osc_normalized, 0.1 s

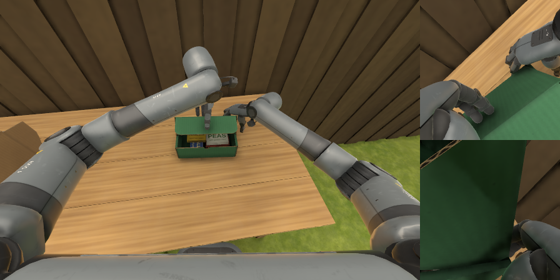R 655 -118 51, 5 7 -100, 67 73 8, 83, tips 16 -3 124, 28 96 125, 6 97 125, -17 97 121. L 551 6 197, -35 -1 -94, -94 -3 35, 84, tips 17 4 124, 28 -96 125, 6 -97 124, -17 -97 121. Base. Head -1 53. Camera 124 -1 640, 60 -1 -80, -1 -100 0

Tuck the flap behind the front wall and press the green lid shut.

[0.000, 0.000, 0.000, 0.000, 0.000, 0.000, -0.72, 0.000, 0.000, 0.000, 0.000, 0.000, 0.000, 0.000, 0.000, 0.000, 0.000, 0.000, 0.000, 0.000, 0.000, 0.000, 0.000, 0.000, 0.000, -0.76, 0.000, 0.000, 0.000, 0.000, 0.000, 0.000, 0.000, 0.000, 0.000, 0.000, 0.000, 0.000, 0.000, 0.000, 0.000, 0.000, 0.000]
